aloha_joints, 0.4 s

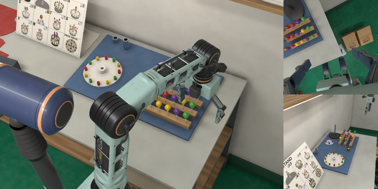R joints 17 3 10 100 -1 76 -7, 429 -53 307, 0 0 -100, 0 -100 0, 138. Torso joints 305. Base. Camera -278 -449 1421, 45 42 -78, 63 -78 -6
[0.298, 0.058, 0.173, 1.754, -0.010, 1.331, -0.122, 1.00, 0.305, 0.000, 0.000, 0.000]

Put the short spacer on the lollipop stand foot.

[0.297, 0.057, 0.174, 1.754, -0.011, 1.331, -0.120, 1.00, 0.305, -0.001, 0.006, 0.004]
